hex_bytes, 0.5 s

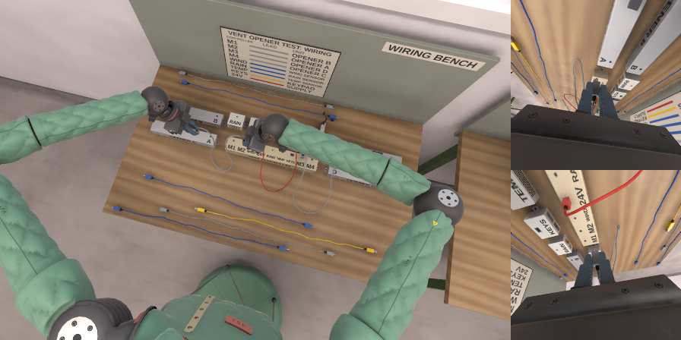R -34 1095 423, -45 89 12, -25 0 -97, 13. L -232 1102 472, 46 88 -12, 25 0 97, 13. Base. Camera 1265, 0 96 28, 100 0 0

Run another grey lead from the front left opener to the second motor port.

84D685A698056BE7D3FFF85A988A7C7FF6AC817FFF800800800
